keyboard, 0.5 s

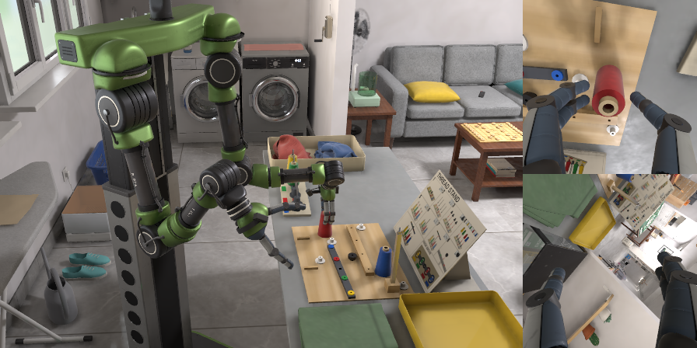R 75 702 1060, 84 50 22, 19 -65 74, 126, tips 0 -75 146, 12 74 147, -12 74 147. L 248 1044 1708, 0 100 0, -11 0 99, 57, tips 0 38 146, 12 -36 147, -12 -36 146. Base. Camera 1932, 0 45 89, 100 0 0

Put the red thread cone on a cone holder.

L> x23 thumb 0 -13 0 index 0 13 0 middle 0 13 1
